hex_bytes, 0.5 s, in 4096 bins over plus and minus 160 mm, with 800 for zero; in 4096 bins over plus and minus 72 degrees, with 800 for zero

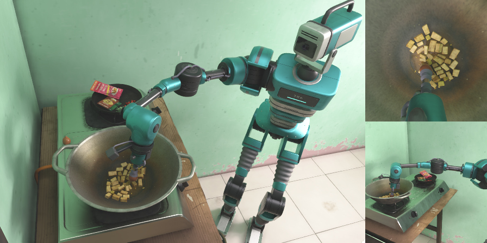R -69 695 580, -15 97 -18, -81 -2 59, 0. Camera 1633, 7 63 77, 99 -11 0

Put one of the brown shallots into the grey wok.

8007ED84F807800802FFF
